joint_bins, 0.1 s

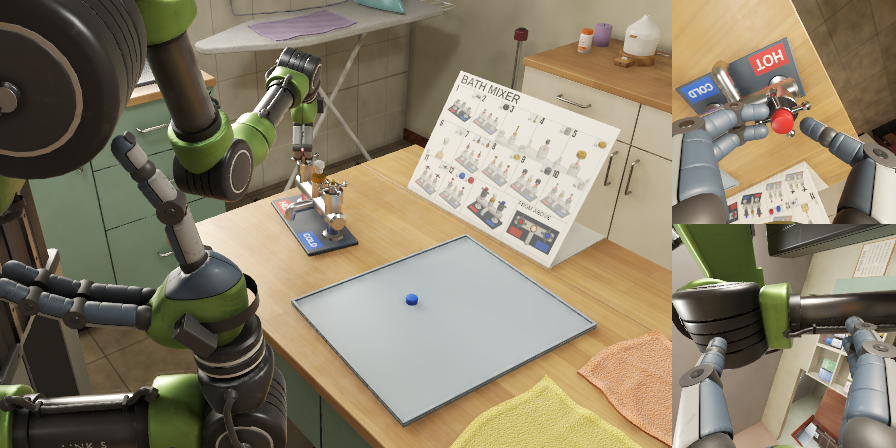R joints 2 -44 135 0 95 0, 76 -219 1404, -72 3 69, -69 2 -72, 126, tips 0 -75 146, 12 74 147, -12 74 147. L joints 62 13 92 -14 -64 -160, 306 710 995, 0 5 -100, 17 98 5, 30, tips 0 24 130, 12 -23 131, -12 -23 131. Torso joints 783. Base. Camera 220 -660 1666, 10 84 -53, 99 -11 0

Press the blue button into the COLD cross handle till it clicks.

128 128 128 128 128 128 255 128 128 128 128 128 128 128 128 128 127 128 133 128 123 127 61 128 128 128 128 128 128 128 128 128 128 128 128 128
